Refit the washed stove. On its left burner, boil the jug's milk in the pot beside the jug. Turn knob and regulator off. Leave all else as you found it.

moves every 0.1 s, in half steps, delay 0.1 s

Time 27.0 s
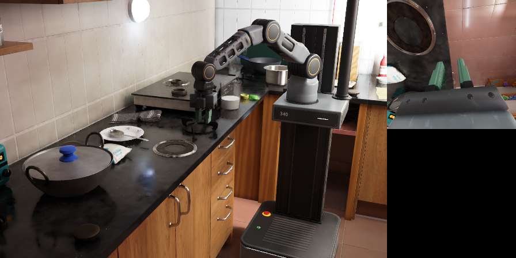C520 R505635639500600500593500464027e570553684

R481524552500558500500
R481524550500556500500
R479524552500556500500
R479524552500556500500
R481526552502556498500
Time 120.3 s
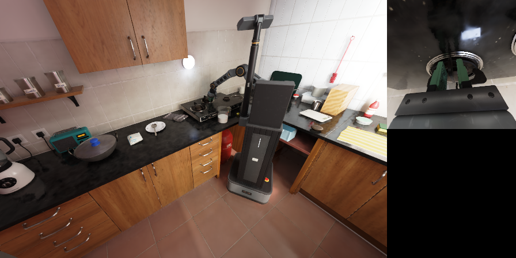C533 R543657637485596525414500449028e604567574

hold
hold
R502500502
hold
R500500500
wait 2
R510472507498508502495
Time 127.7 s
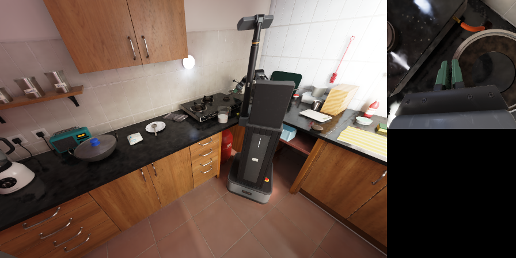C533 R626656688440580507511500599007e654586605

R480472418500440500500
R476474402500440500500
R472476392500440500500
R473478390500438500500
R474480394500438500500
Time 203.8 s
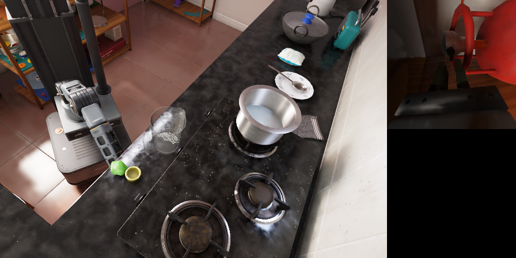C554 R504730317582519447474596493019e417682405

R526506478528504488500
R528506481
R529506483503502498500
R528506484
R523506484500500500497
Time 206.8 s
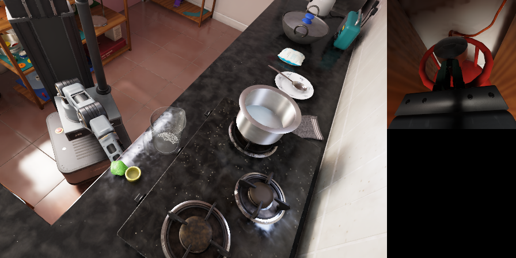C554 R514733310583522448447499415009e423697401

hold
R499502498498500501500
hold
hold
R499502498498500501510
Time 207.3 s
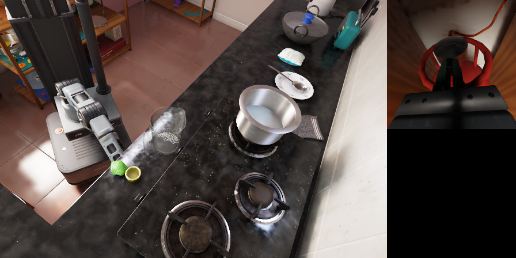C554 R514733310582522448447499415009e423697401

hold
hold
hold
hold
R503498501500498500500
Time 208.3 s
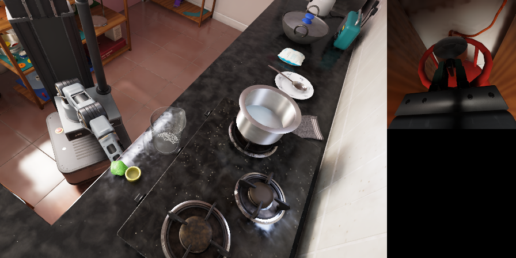C554 R514733310583522448447498415019e423697400

R477496513498500497500
R458492527499502494500
R453486527498502492500
R465492520499500494500
R479496512
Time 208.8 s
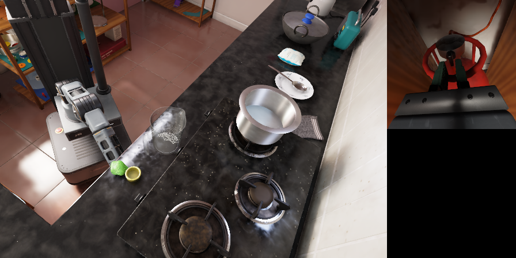C554 R506731315583517447446499416019e420687403

hold
hold
hold
R478496515500500500507
R460496530504500502500
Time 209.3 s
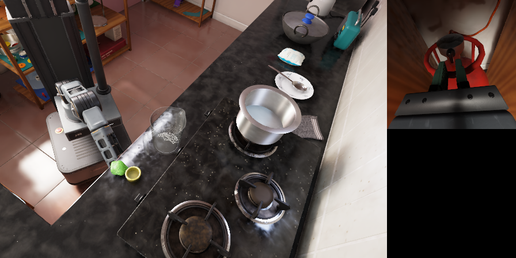C554 R504731316583517447447500415019e418684404

R462522547517504513500
R478558561533510525500
R479572572542516533500
R473574573543520538500
R460568571535528540500
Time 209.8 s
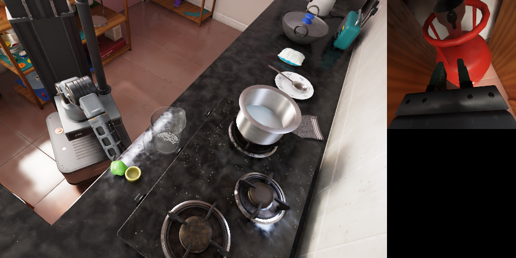C554 R496740330575541448440508420026e415673412

R451560567529532539500
R458540552520526530500
R470522531509520520500
R474510519501516513500
R474510519500514512500
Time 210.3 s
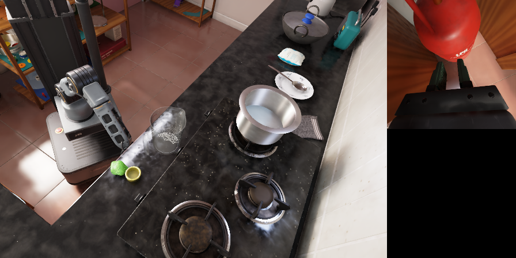C554 R485753345544571445420504440026e416667420

R476508518502514511500
R476508518502514511500
R467506523499520514500
R441496534491534521500
R425474541481544523500
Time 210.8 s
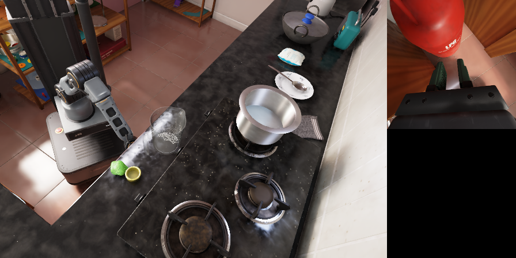C554 R476755350525575439411493455026e415664424

R426450543471546514500
R439432542468544505500
R452420544465538495500
R466416545466532485500
R477414548472528475500
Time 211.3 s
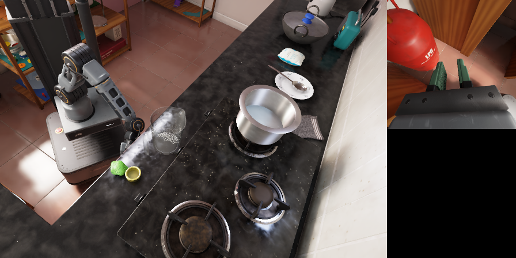C554 R460738363494555417402482496026e410655437

R486416552481522467500
R495420559490516459500
R506424563500512452500
R521432564512506449500
R534438566522498446500
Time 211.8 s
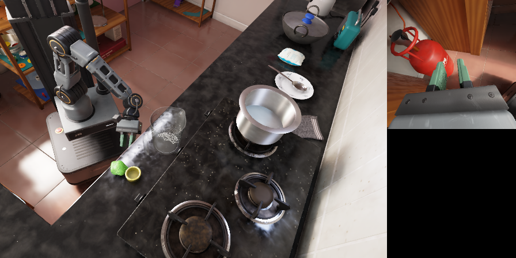C554 R459716378498548412403520513026e396647450

R542438566526490446500
R549436564527486447500
R553432560524484449500
R555428556520482454500
R556424553516482456500
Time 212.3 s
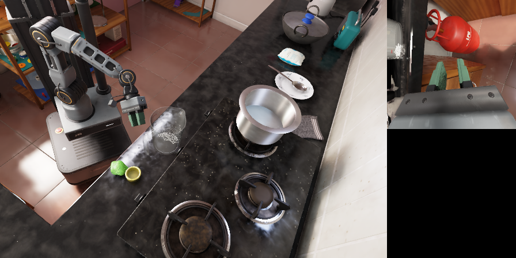C554 R471698396533559426422561513026e378645458

R559422547515482459500
R562422540512480461500
R567422533506480466500
R571426524502482471500
R581436513498484476500
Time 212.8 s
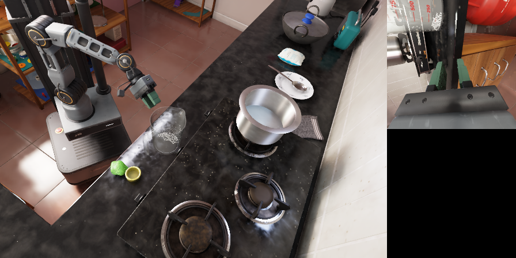C554 R488678406564549440445583509026e374645459

R589450502492486482500
R595464493486486487500
R599474487485486490500
R598484482486488492500
R597494481487490494500
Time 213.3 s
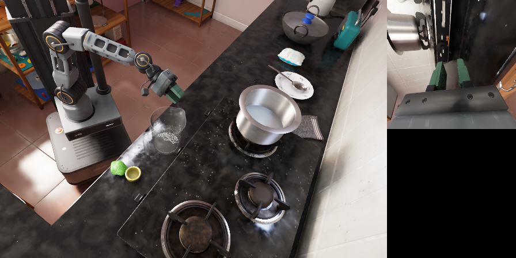C554 R513667406577534446456590494026e390646455

R584500482488492495500
R562504480491494496500
R538504485
R517504493
hold
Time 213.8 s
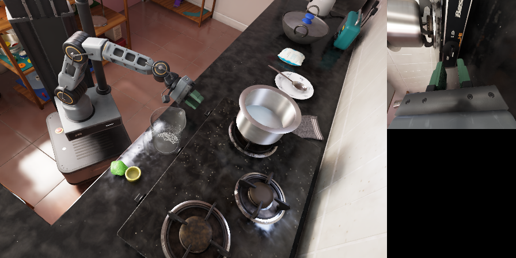C554 R530667401581528448459590486026e408651450

hold
hold
hold
R499500494511504491500
R497502488522508483500
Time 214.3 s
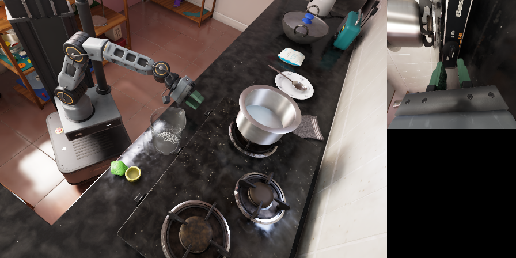C554 R530668401581527448460591487026e408652450

R498504485530510476500
R500504484533512474500
R508506482524508482500
R519508480511504491500
R526510481505502497500
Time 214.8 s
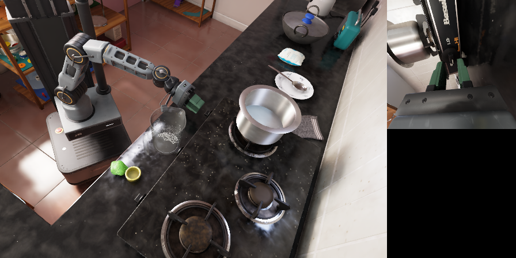C554 R531669397581524447479597512026e409652449

R527508482
R523506484
R518506487500500500497
R510504494500500500497
R503500498
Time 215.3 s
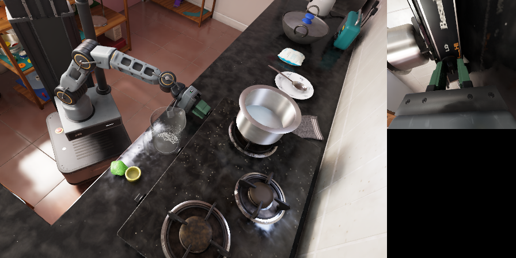C554 R538671392581525447479597514025e416656446

R500498500500500500497
hold
R500500500500500500497
hold
R500500500500500500497
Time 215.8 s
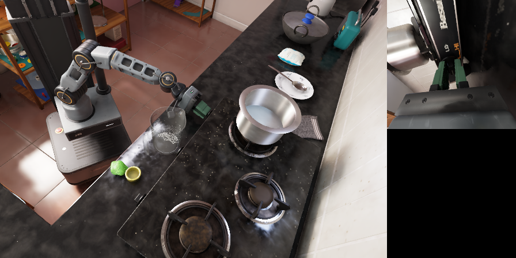C554 R538671392581525447479597514017e417657446

hold
R500500500500500500497
hold
R500500500500500500497
R500500500500500500497
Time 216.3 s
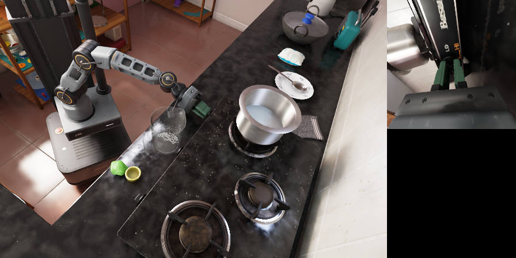C554 R538671392581525447479597513013e417657446

R500500500502500499497
R500500500502500499497
hold
R500500500502500499497
R500500500502500499497
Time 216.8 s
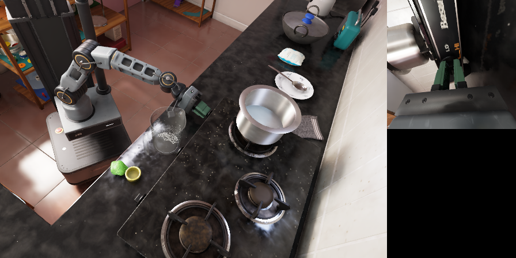C554 R538671392581525447479597513013e417657446

R499500498502500499497
R500500500497498502497
R500500500473492518497
R500500500448484534497
R500500500438480540497
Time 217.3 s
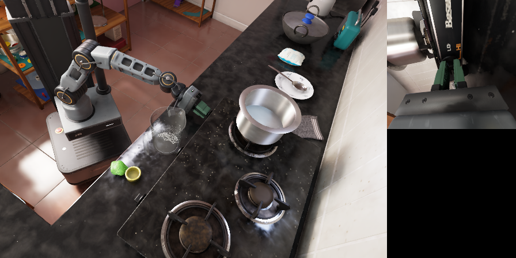C554 R538671393581524447470595498013e417657446

R501500497434480542497
R500500496433480543497
R501500495433480543497
R501500495434480542497
R502502496434480542500
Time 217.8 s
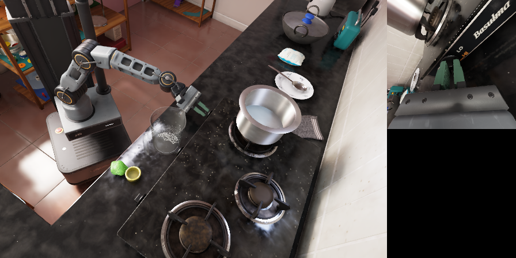C554 R537671393581525447444557440012e416656446

R502502496433480543497
R501502495437482539500
R501502495461488525500
R501504495485496511497
hold
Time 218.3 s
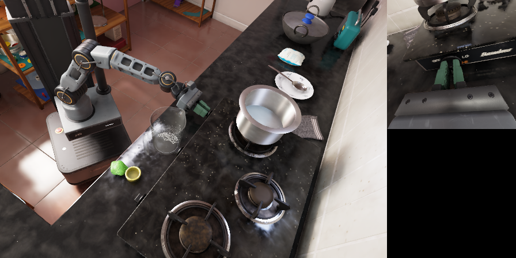C554 R538670393582524448446504416011e416656446

hold
R501504495500502500515
hold
hold
hold
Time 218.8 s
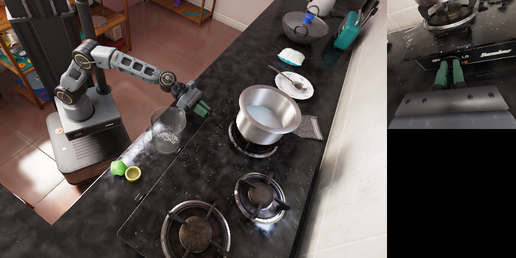C554 R538671393581524447446502416013e416656446

R500500500
hold
hold
hold
R484494512
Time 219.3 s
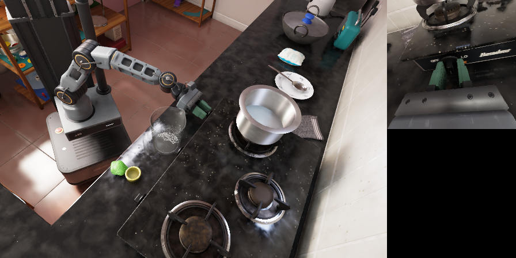C554 R538671392581525447445502416026e417657446

R469484522498498501500
R472456523496498498500
R489436518495500496500
R506422510494500494500
R518426503493500492500
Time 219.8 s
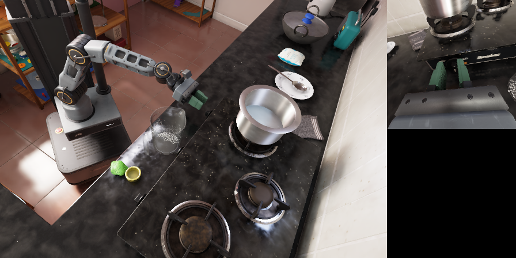C554 R533660397582521447446500416026e411653448

R518442499496500493500
R512460500497500495500
R504478500
hold
hold
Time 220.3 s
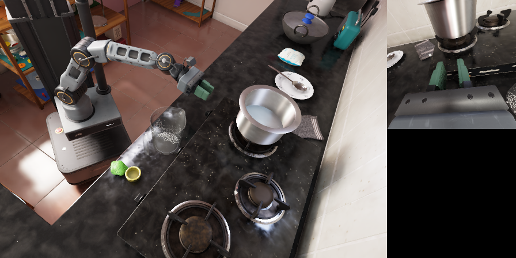C554 R536648397583516446446500416026e415655448

hold
hold
hold
R501500497
hold
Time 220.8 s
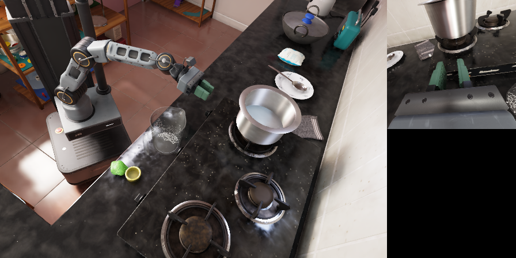C554 R536648397583516446446500416026e415655448

hold
hold
R500498500
R500492500
R500484500e500484500
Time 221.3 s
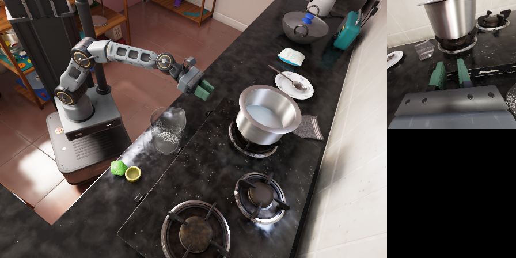C554 R536648397583516446446500416026e415655448

R500472500e498468501
R498460501e498458501
R500454500e500460500
R500446500e502460499
R499452498e502460499
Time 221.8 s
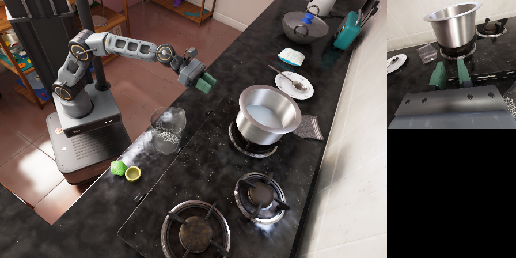C554 R536638397583516446446500416026e415647448

R500458500e500460500
R500460500e500460500
R500458500e500460500
R500462500e500460500
R500462500e500460500
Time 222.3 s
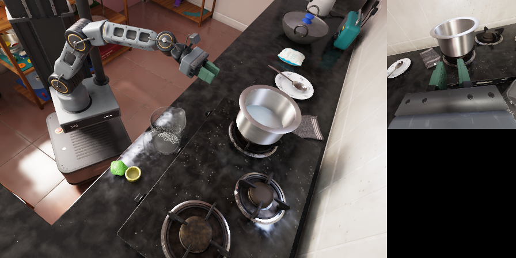C554 R536626397583516446446500416026e415636448

R500460500e500460500
R500458500e500460500
R500460500e500458500
R500460500e500458500
R499458498e500458500
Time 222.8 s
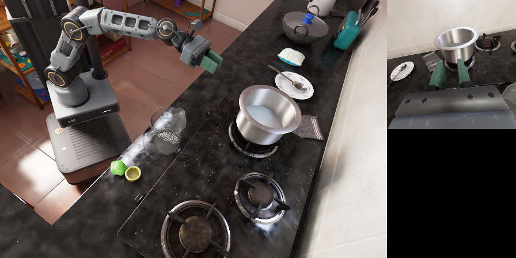C554 R536615397583516446446500416026e415625448

R499460498e500458500
R500460500e500458500
R500464500e498456501
R500472500e497458502
R500486500e498476501
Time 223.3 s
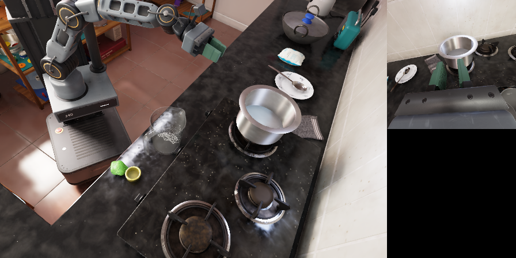C554 R536605397583516446446500416026e415613448

hold
hold
hold
hold
hold
